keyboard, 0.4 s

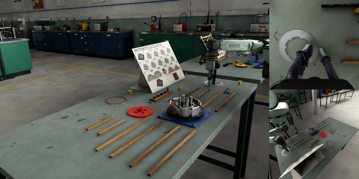R 484 449 1445, 0 100 0, -63 0 -78, 29. Base. Camera 468, -1 31 95, 100 4 0

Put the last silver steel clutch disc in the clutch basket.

> d35 w44 x1
